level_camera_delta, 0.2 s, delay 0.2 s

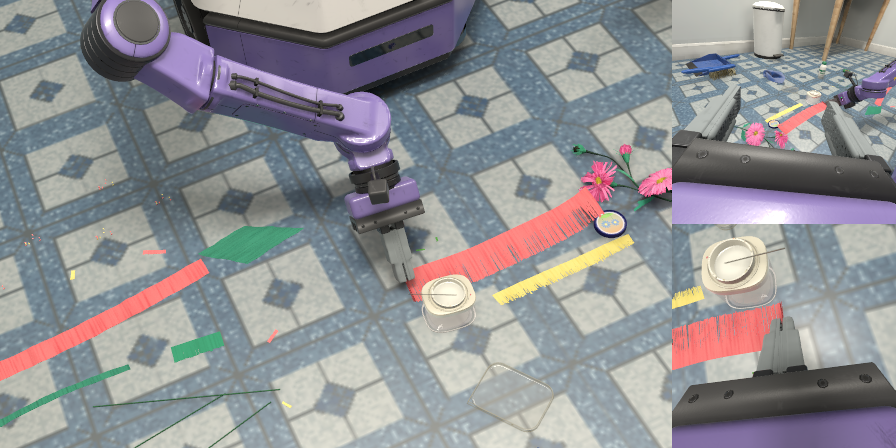R -17 1225 820, 22 73 -65, -95 0 -31, 1. L 351 964 1161, -31 7 -95, -94 9 32, 94. Camera 1244, -7 80 59, 100 9 0

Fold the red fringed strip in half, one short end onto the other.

R495477501500500501499 L500500500
